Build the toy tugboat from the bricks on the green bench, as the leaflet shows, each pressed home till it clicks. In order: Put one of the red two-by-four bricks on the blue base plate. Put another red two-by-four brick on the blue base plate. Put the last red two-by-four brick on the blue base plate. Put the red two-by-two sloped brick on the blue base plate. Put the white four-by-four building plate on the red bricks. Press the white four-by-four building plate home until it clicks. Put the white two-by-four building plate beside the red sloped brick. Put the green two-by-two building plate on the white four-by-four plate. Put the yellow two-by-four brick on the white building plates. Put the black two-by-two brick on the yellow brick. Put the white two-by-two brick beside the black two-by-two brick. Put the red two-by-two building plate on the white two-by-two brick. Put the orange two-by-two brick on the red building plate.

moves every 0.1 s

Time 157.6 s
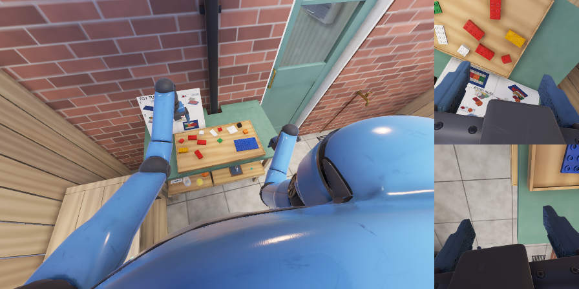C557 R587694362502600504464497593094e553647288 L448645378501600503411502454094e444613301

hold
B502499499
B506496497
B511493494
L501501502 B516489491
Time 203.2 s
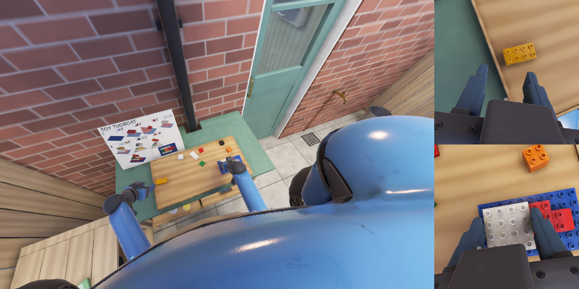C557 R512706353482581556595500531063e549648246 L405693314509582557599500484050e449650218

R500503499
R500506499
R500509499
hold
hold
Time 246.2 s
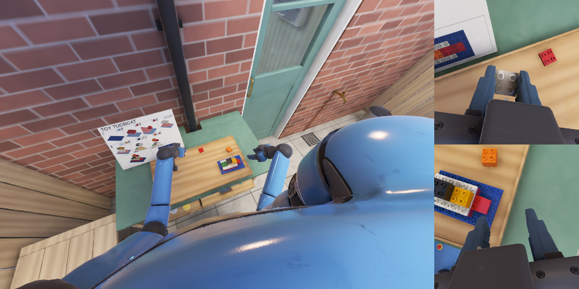C557 R550690359458582540569500572051e541651264 L444690369509580560599500484030e441647254

R515510502500492499500 L547495495500518499500
R507507500500496499500 L550499495500518499500
L550500494500518500500
L549499494500518500500
R499499500500500500500 L549499494500518499500
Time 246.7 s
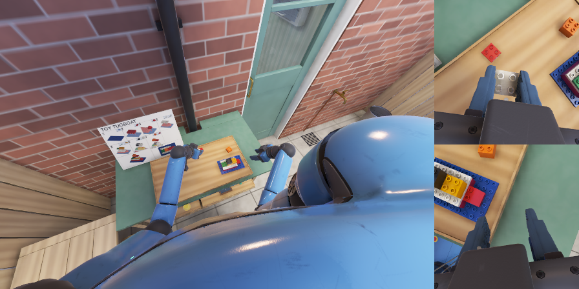C557 R554693360456582537563500577051e543651267 L473689365530580552586500449030e445646255

L549499494500518499500
L549500494500518500500
L550500494500518500500
L549499494500518500500
L548500493499518500500
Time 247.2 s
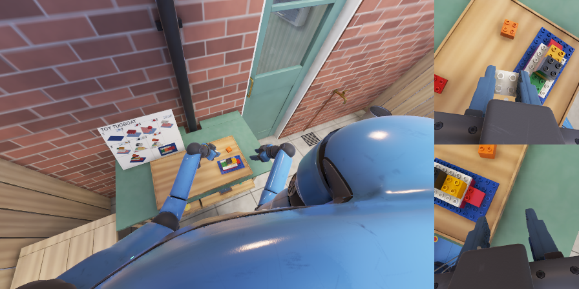C557 R554693360456582536563500578051e543651267 L500689361546580539564501423030e450644261

L548499493499518499500
L548499493500518499500
L547500493500517500500
L541506493500516500500
L532512493500514500500
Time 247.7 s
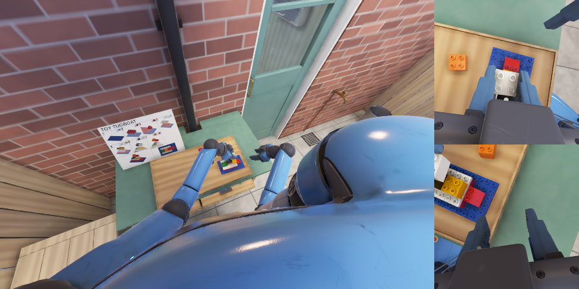C557 R554693360456582536563500577051e543651267 L525691357556580522536500407030e460638270

L516515495500509500500
L502514497500504500500
L497510498
L497505499
hold
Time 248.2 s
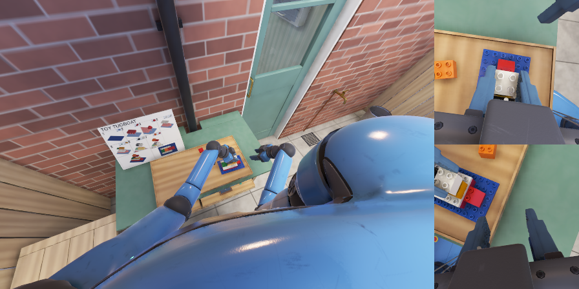C557 R554693360456582536563500578051e543651267 L527696356557580518531500405030e462636273

L500500499500500500500
R501500500
L500500500
hold
hold
hold
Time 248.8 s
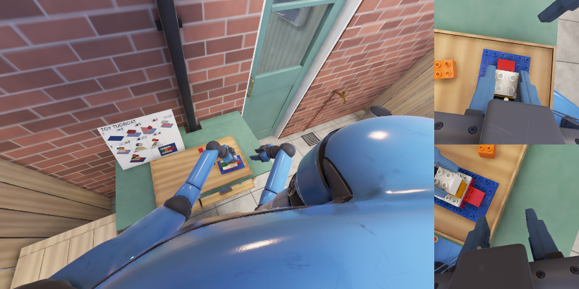C557 R554693360456582536563500578051e543651267 L527696356557580518531500405030e461636273

L499500499
L499501498500501500500
L498502498
L499502499
L499502500
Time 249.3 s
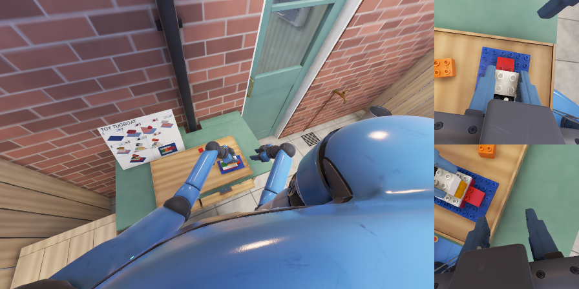C557 R554693360456582536563500578051e543651267 L526697356557580518530500405030e461636273

L500503500
L500506500
L500509500
L500511499500500501500
L500514499
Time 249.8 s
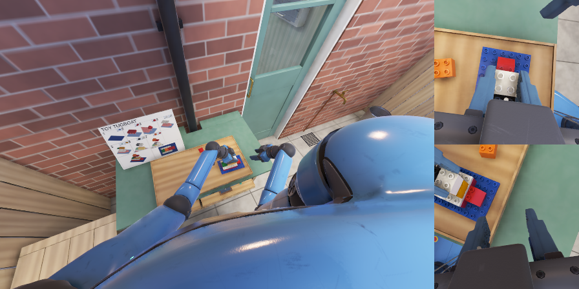C557 R554693360456582537563500577051e543651268 L526698357558580518530500405031e462635275

hold
L500509500
L500505500
L500501499
L500500499
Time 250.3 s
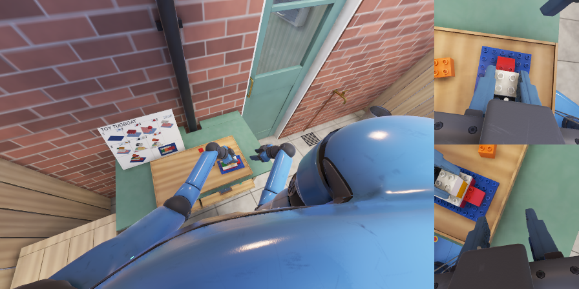C557 R554693360456582536563500578051e543651267 L526699356557580518530500405030e461636273

hold
hold
hold
L500499500500500500512
hold
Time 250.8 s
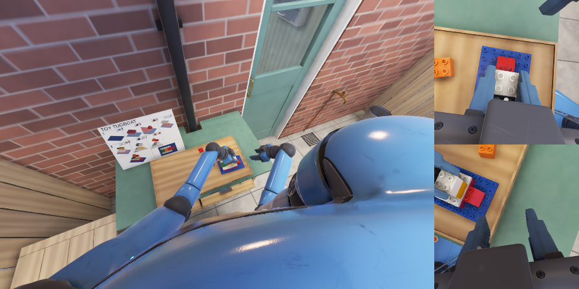C557 R554693360456582536563500578051e543651268 L526699356557580518530500405031e461636273

hold
L500500500
L498494499
L494483497500499500500
R496496500500501500497 L482479493500496500508
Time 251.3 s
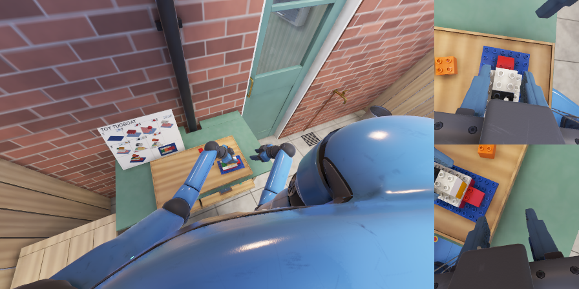C557 R554693360456582536563500577051e543651267 L524694355557580519531500405049e460637271

R489490502500502500500 L465484488500491500500
R477488504500503500500 L453491483499488500500
R463491507500505500500 L448497481499486500500
R455496509500506500500 L448500482500486500500
R452498510501506501500 L447502482500486501500
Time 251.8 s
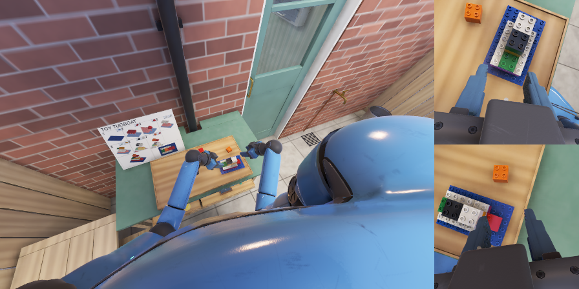C557 R537689364459582540570500572048e542651264 L498691346551580531553500415050e449647253

R451499511501506501500 L448502482500486501500
R451500511500506501500 L448502481499486500500
R451500511500507501500 L447502481499486500500
R451500510501507500500 L447502482500486501500
R451500510501506500500 L447502482500486501500
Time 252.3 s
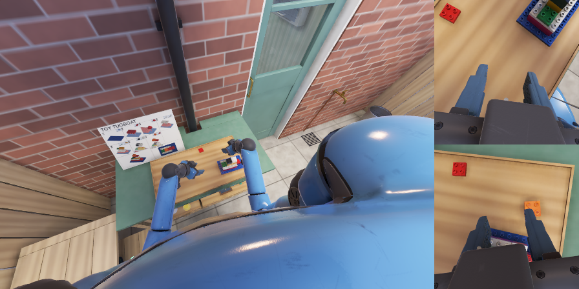C557 R509689370464582545578499562048e542651264 L469691336540581543573500432050e442650233

R451499510500506501500 L447502481500486500500
R451499511500506501500 L446502481499485500500
R451500511501506501500 L446502481499485501500
R452503510501506501500 L447502481500486501500
R453507510500506500500 L447502481500486501500
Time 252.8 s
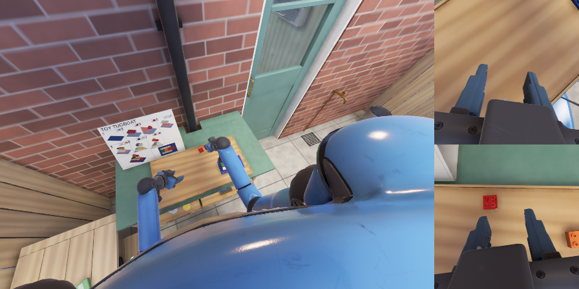C557 R483690376469581550585500553048e538650274 L440692326528581552588500453050e443650219

R459515509500506500500 L446502481499486501500
R471525506500506500500 L446502481499485501500
R484529503500505500500 L448502481500486501500
R495525501500503501500 L451501482500487500500
R501517500 L458501484499488500500
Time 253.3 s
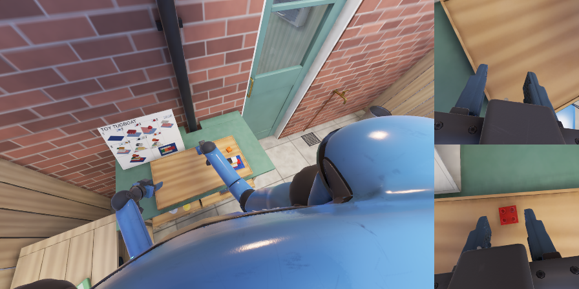C557 R472703378473581552589500545048e532649281 L412693316514581556597499477050e449650217

R502508500500501500500 L467502488499491501500
L479501492500494501500
R500500500 L490500497
R500500500
hold
hold
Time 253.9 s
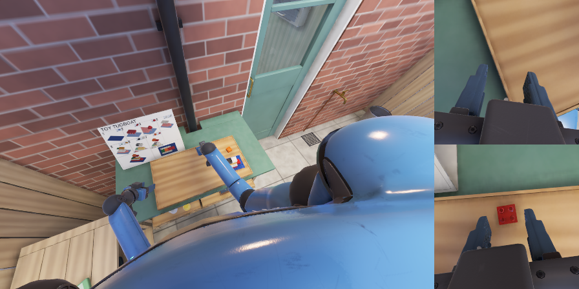C557 R472704378474581552590500544048e532649282 L405693314509582557599500484050e449650218

hold
R496507505
R493515511
R493520512
R494519510
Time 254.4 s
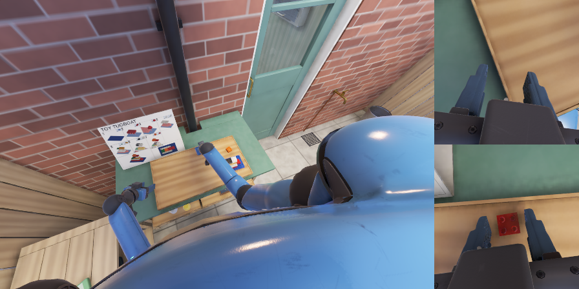C557 R469711383474581552590500544048e529647286 L405693314509582557599500484050e449650218

R496513505
R499506502
hold
hold
R500499499500500500460
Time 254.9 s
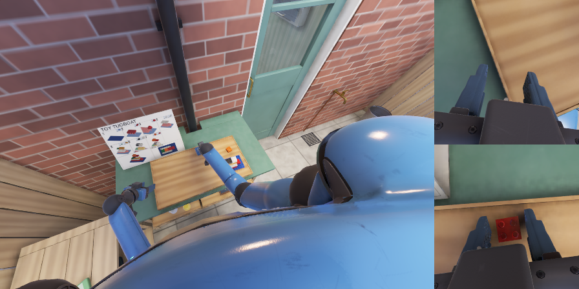C557 R469713384474581552590500544048e527646289 L404693314509582557599500484050e449650218

R500500500500500500460
R500500500500500500460
R500500500500500500462
hold
hold
R500498500
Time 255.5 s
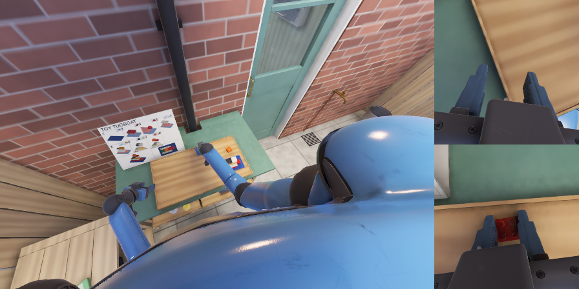C557 R469713384474581552590500544031e527646288 L405693314509582557599500484050e449650218

R501489500
R504479498
R514472493500502500500
R526471488500503500500
R536476483500503500500
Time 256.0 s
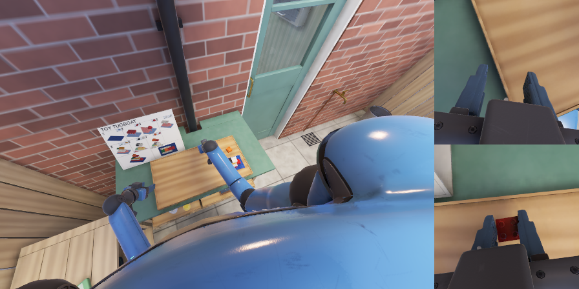C557 R477701380475581553591500542031e532648282 L405693314509582557599500484050e449650218

R542483481500503500500
R544487480500504500500
R544489480500504500500
R545490480500504500500
R545489479500504500500
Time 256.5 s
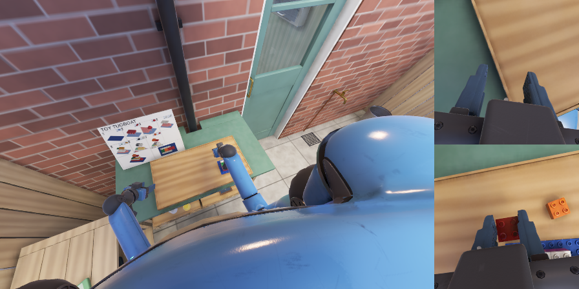C557 R500694368478581554593501536031e543651264 L405693314509582557599500484050e449650218

R544489479500503499500
R544491480500503499500
R541494482501504500500
R535498484500503500500
R523505489500502499500
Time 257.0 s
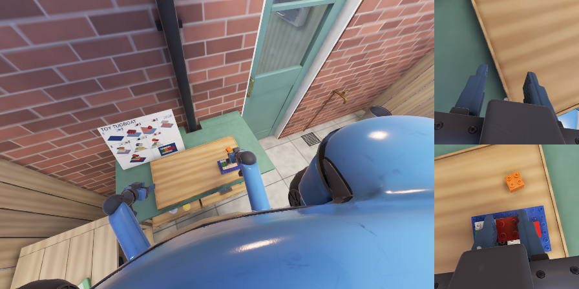C557 R521690359481581556595501531031e545649248 L404693314509582557599500484050e449650218

R511510495
R504509499
R502504500
R501501500
hold
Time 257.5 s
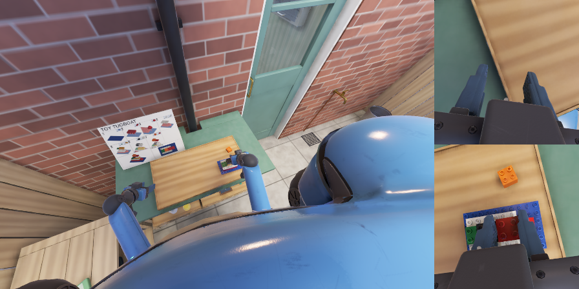C557 R523694357482581556595500530031e545648245 L405693314509582557599500484050e449650218

hold
hold
hold
R499500499
R498501499
R499502499
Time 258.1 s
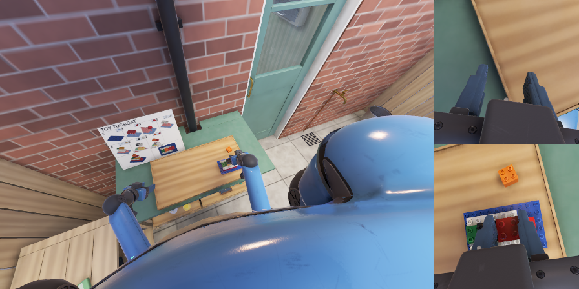C557 R523694357482581556595500530031e545648245 L405693314509582557599500484050e449650218

R500502499
R500502499
R500503500
R500506500
R500509500499500500500
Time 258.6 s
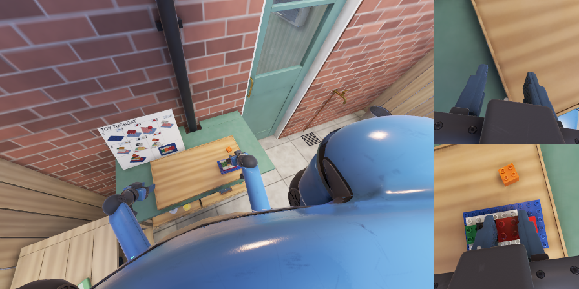C557 R523695357482581556595500530031e546648245 L405693314509582557599500484050e449650218

R500512500
R500512500
hold
hold
R501506500 L500501502
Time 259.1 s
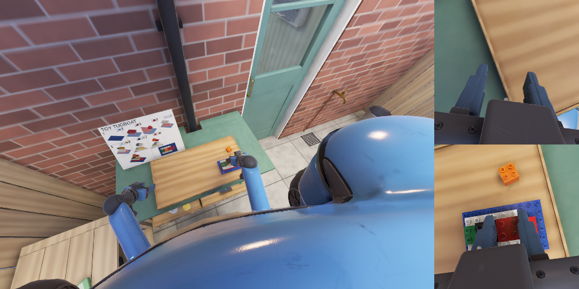C557 R523696358482580557595500530031e545648246 L404693314509582557599500484050e449650219

R501501500499500499500
R500500500
hold
hold
hold
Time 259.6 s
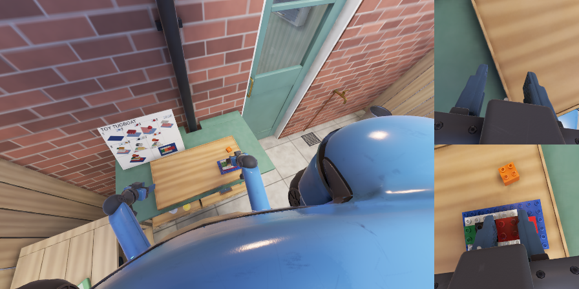C557 R523696357482581556595500530031e545648245 L405693314509582557599500484050e449650218

hold
R500500500500500500511
hold
hold
hold
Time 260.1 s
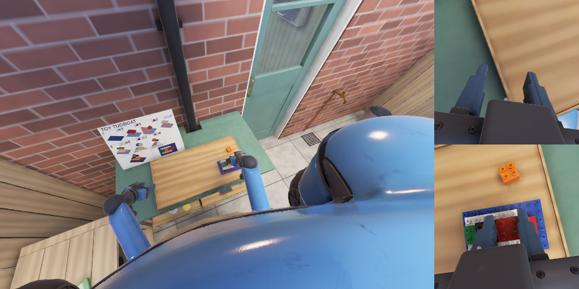C557 R523696357482581556595501530031e545648245 L405693314509582557599500484050e449650218

hold
hold
R500499500
R500493502
R500485506500500500506
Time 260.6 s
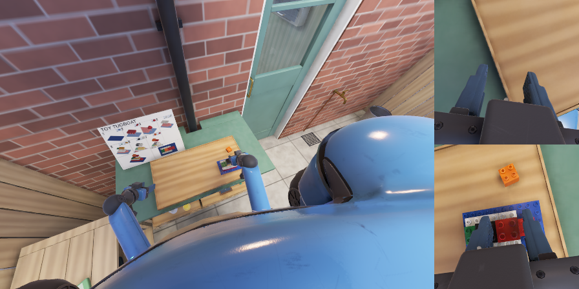C557 R523694358482581556595500530048e545648245 L405693314509582557599500484050e449650218

R498490517500496500500
R496504531499490499500
R495515537499487499500
R495519535499487500500
R496517527499489500500
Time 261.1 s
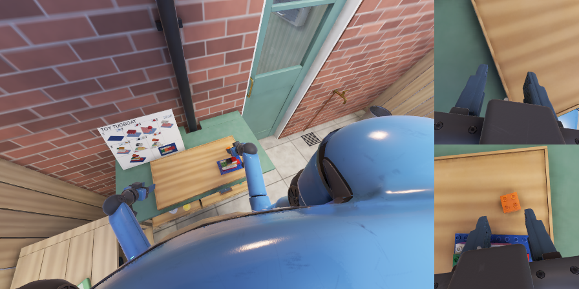C557 R521699374472582550588500548048e543650262 L405693313509582557599500484050e449650218

R498512519500492500500
R499507510500495500500
R499502503
R499500500
hold
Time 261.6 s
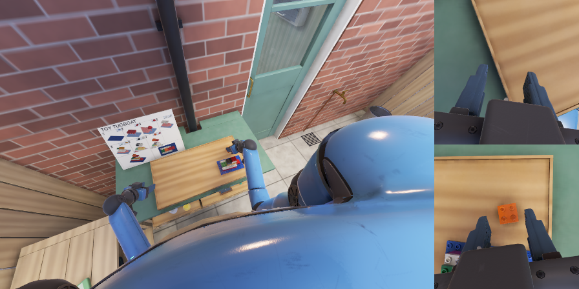C557 R520701378469582548585500553048e542650270 L405693314509582557599500484050e449650218

hold
hold
hold
hold
R497507505
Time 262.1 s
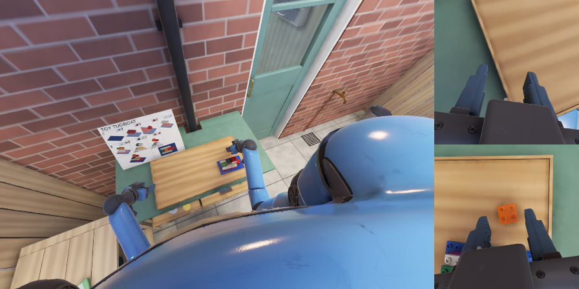C557 R520702378469582549585500553048e542650270 L405693314509582557599500484050e449650218

R493515510
R492519511
R494520509
R497513506
R499506502
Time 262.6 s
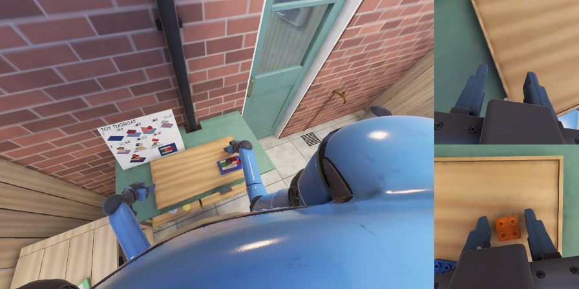C557 R517710383469582548585500553048e542650275 L405693313509582557599500484050e449650218

hold
hold
R500499499500500500460
R500500500500500500460
R500500500500500500460
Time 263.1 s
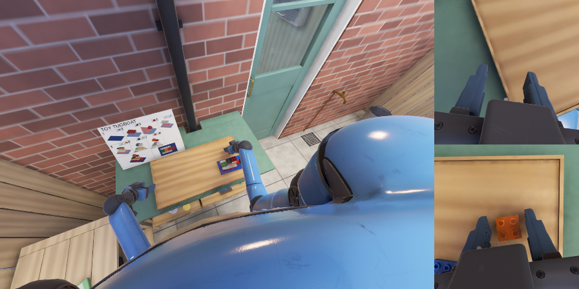C557 R517711383469582549585500553046e542650276 L405693314509582557599500484050e449650218

hold
R500500500500500500462
hold
R500498500
R500489500
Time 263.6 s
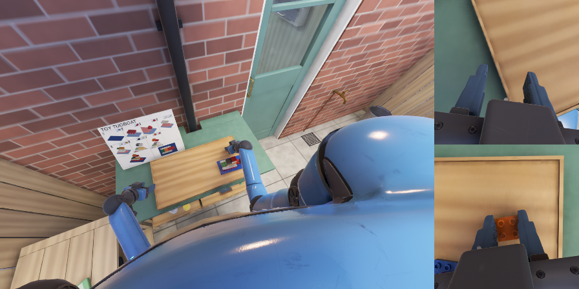C557 R517710383469582548585500553031e541650276 L405693314509582557599500484050e449650218

R500479499
R500469495500503500500
R499462489500506500500
R497464478500508500500
R495470468500509500500
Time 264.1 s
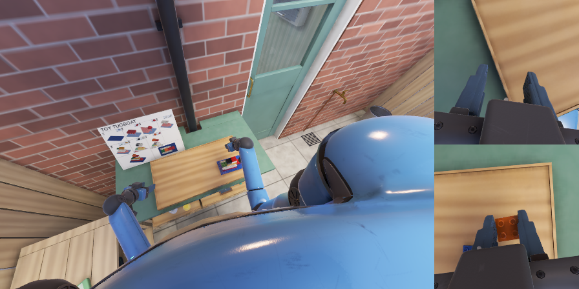C557 R516692376474582551589500545031e542651269 L405693314509582557599500484050e449650218

R494479460500510500500
R493487457500509500500
R495494459500508500500
R497500465500507500500
R499506478500504500500
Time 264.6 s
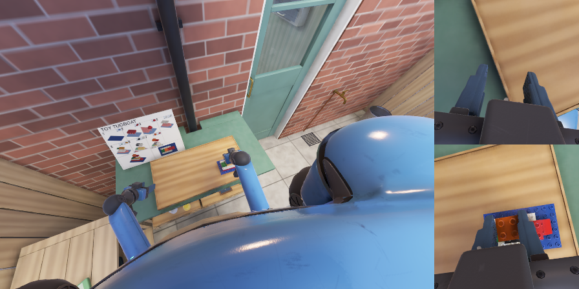C557 R513688355483582555595500531031e548649249 L405693314509582557599500484050e449650218

R501510491
R502509498
hold
R500501500
R500500499
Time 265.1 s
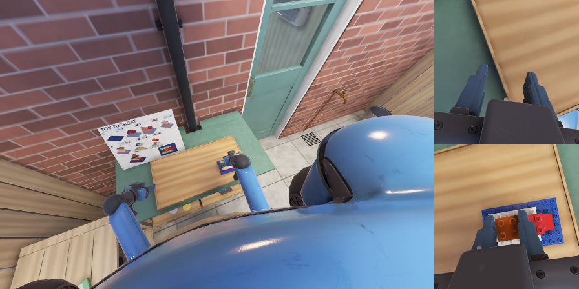C557 R514691354483582555595500530031e549648246 L405693314509582557599500484050e449650218

hold
hold
hold
hold
R502501501500501501500
R503501502
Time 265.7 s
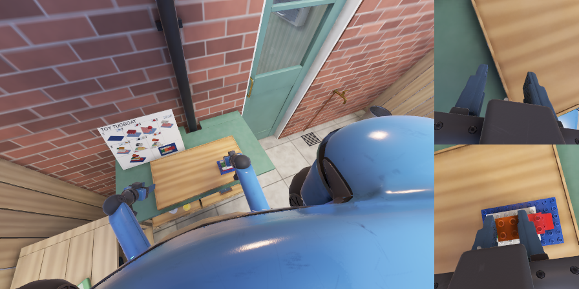C557 R514691354483582555595500530031e549648246 L405693314509582557599500484050e449650218

R502501501
R501502500
R501502500
R501503500
R500506500
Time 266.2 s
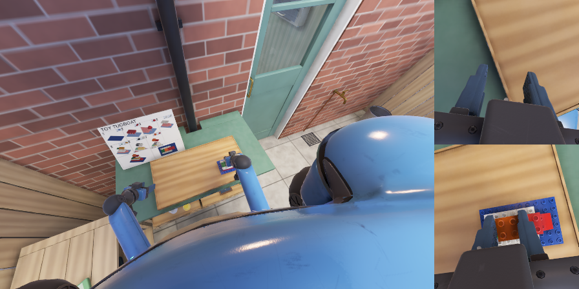C557 R515692355482582555596501530031e548648246 L405693314509582557599500484050e449650218

R500509500499499500500
R500511499
R500511500
R500511500498500499500
hold
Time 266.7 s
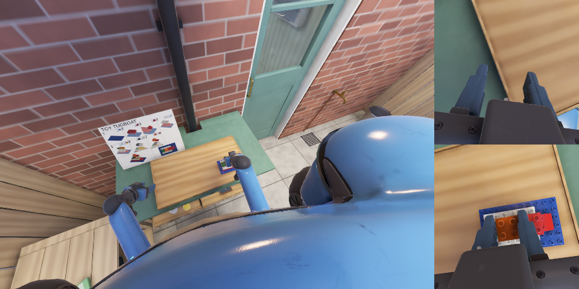C557 R515693356482581556595500530031e548648247 L405693314509582557599500484050e449650219

R500506499498500500500
R500501499499500500500
hold
R500500499
hold
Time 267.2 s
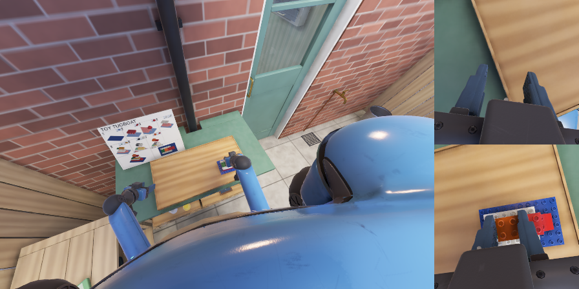C557 R515693354482581555595500530031e549648245 L405693313509582557599500484050e449650218

hold
hold
hold
R500500501499500500512
hold
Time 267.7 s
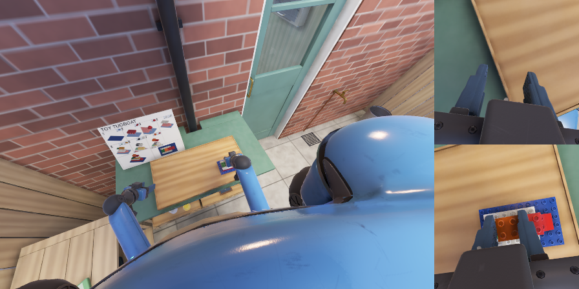C557 R515693354482582555595500530031e548648246 L405693314509582557599500484050e449650218

hold
hold
hold
hold
R501495499
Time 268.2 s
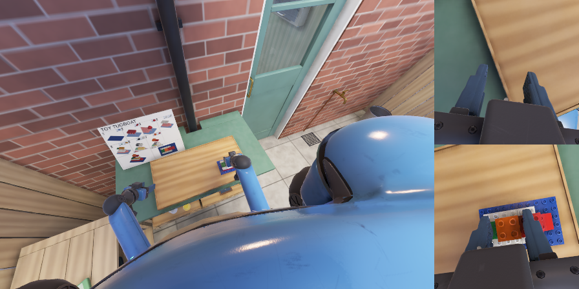C557 R515693354482582554595501530043e548648246 L405693314509582557599500484050e449650218

R502486498
R508481493497500499540
R517484486492500497540
R523489480488500496540
R526494477486499495540
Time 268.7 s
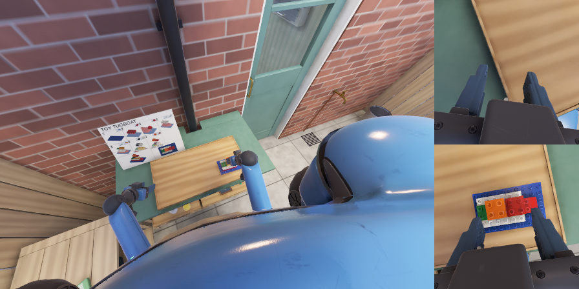C557 R521686349485588546595501530065e547648245 L405693314509582557599500484050e449650218

R528497475484499495529
R529499475484499494500
R528500476485500494500
R525500478486500495500
R521500482488500496500
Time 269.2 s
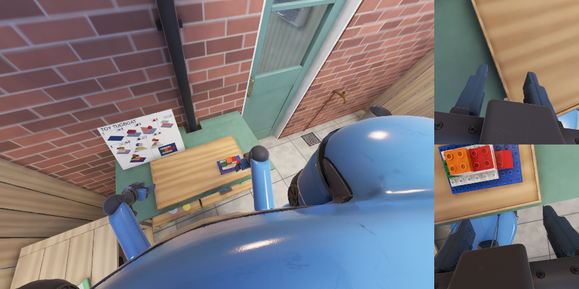C557 R537685335494598518595500532094e543649247 L405693314509582557599500484050e449650218

R516500486491499497500
R510500491494499498500
R505500496
hold
hold
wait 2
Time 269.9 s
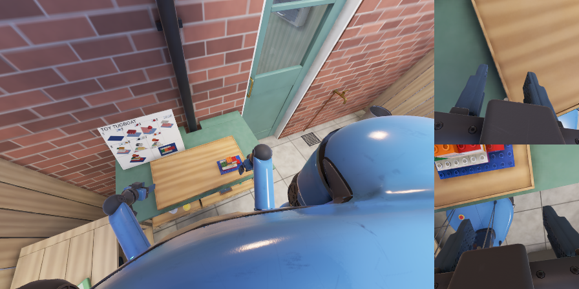C557 R541685331496599511595501532094e542649248 L405693314509582557599500484050e449650218

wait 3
R500499500
hold
hold
R500500500
hold
hold
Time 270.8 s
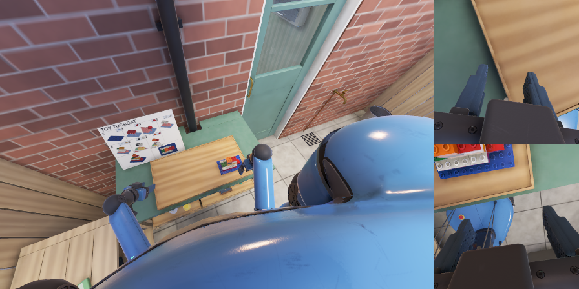C557 R541685331496599511595501532094e542649248 L405693314509582557599500484050e449650218

hold
